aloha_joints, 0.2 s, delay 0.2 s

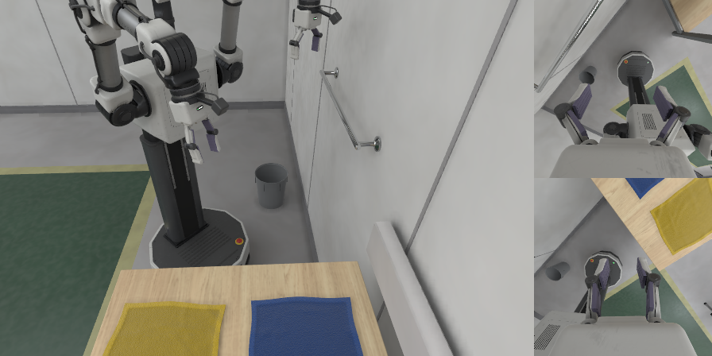R joints 159 6 85 -2 -63 -9, 585 -279 1279, 19 6 -98, 14 -99 -3, 46. L joints 168 -5 81 5 -87 1, 497 206 1364, 0 0 -100, 0 -100 0, 96. Torso joints 699. Camera 1106 -645 1699, -52 58 -63, 74 67 0
[2.927, -0.090, 1.407, 0.089, -1.517, 0.015, 1.00, 2.783, 0.099, 1.486, -0.032, -1.102, -0.165, 0.47, 0.699]

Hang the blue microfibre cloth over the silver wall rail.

[2.928, -0.090, 1.408, 0.088, -1.518, 0.015, 1.00, 2.617, 0.163, 1.525, -0.014, -0.775, -0.306, 0.47, 0.699]
